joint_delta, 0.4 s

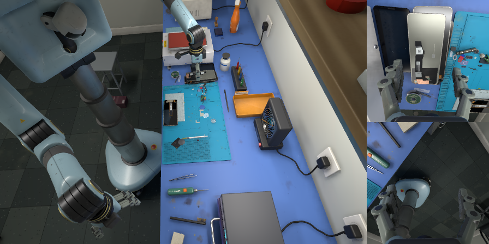R joints 29 0 85 0 -113 0, 515 -241 195, 0 0 -100, 0 -100 0, 104. L joints -34 52 105 46 -64 60, 211 472 43, 2 0 -100, 74 -68 2, 89. Torso joints 610. Camera 749 -147 853, -40 35 -85, 74 67 -6

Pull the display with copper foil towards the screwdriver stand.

R504500506500491500500 L493516510508503512500 T486
